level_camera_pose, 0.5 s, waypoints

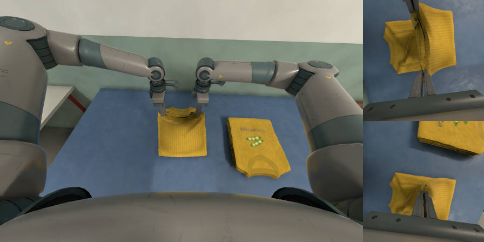R 93 540 416, 0 100 -5, 0 -5 -100, 5. L -102 540 417, 0 100 -5, 1 -5 -100, 6. Base. Head 0 56. Camera 713, 0 83 56, 100 0 0
R523635354500600495500495400005 L475635354500600495501495400006 B500500500 E500500

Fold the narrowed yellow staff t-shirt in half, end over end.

R523648367500599489501489401000 L475647367500599489501489401007 E501500
